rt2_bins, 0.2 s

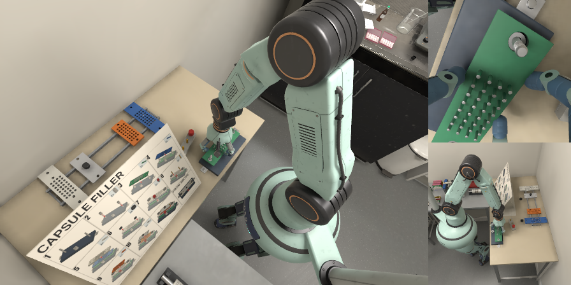R 160 -282 45, -1 0 -100, 69 -73 -1, 66, tips 0 -47 147, 32 19 146, -33 19 146. Base. Camera 335 93 812, -19 -45 -87, -98 17 13

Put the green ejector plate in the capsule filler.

0 127 128 125 128 128 128 165 128 128 128 128 128 128 128 128 128 128 128 128
